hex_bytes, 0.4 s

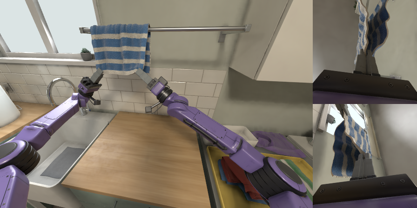R -67 119 464, -73 -54 43, -14 -50 -85, 3. L -270 136 553, 69 -72 8, 16 26 95, 5. Base. Head 10 30. Camera 596, 0 50 87, 100 0 0

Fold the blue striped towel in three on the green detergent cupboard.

81C7E67DC8AD80E8D1FF881776A7CB6CA8366CDFFF800800800800800
